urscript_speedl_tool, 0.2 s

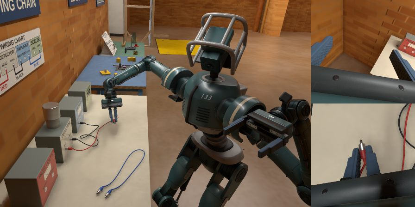R -199 668 1174, 20 81 -55, -94 1 -33, 12. L 251 351 535, -84 25 -48, -48 5 88, 110. Base. Camera 755, 2 43 90, 100 -5 0

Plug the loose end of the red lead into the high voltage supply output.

speedl(in_tool([0.124, 0.101, 0.084, -0.43, 0.03, 0.57]), a=5) # right
rq_move(254) # right
speedl(in_tool([0.000, 0.000, 0.000, 0.00, 0.00, 0.00]), a=5) # left
rq_move(0) # left
set_base([0.000, 0.000, 0.00])
